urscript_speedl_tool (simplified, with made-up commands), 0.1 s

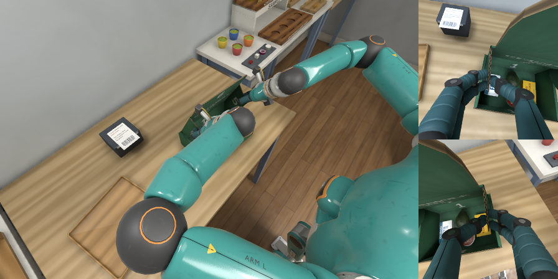R 126 560 556, -39 77 49, 83 6 56, 0, tips 0 -8 144, 12 5 146, -12 6 145. L -38 559 407, -45 77 45, 64 -7 76, 0, tips 0 8 145, 12 -6 145, -12 -6 146. Base. Camera 1564, -1 83 56, 100 1 0

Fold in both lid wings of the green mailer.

right: speedl(in_tool([-0.100, 0.012, 0.017, 0.11, 0.69, 0.04]), a=5)
right: rq_move(255)
right: set_thumb([0.000, 0.000, 0.000])
right: set_index([0.000, 0.000, 0.000])
right: set_middle([0.000, 0.000, 0.000])
left: speedl(in_tool([-0.096, -0.015, 0.014, -0.10, 0.67, -0.02]), a=5)
left: rq_move(255)
left: set_thumb([0.000, 0.000, 0.000])
left: set_index([0.000, 0.000, 0.000])
left: set_middle([0.000, 0.000, 0.000])
set_base([0.000, 0.000, 0.00])
